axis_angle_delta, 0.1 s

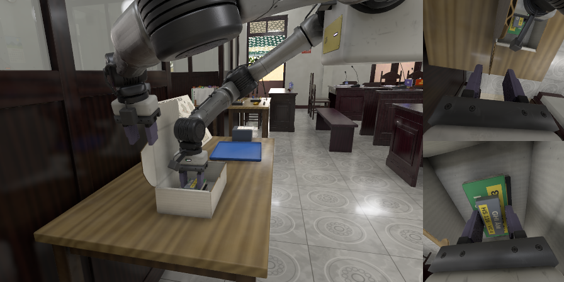R 470 30 833, 0 0 -100, 100 1 0, 44. L 540 186 1019, 0 -26 -97, -100 0 0, 40. Base. Camera 225 758 1172, 23 -94 -26, -97 -23 -3

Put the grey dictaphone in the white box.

right position: -0.1 -0.2 1.2; rotation: -0.78 -0.62 -0.03 0.1; gripper: 4.4
left position: 0.0 0.0 0.0
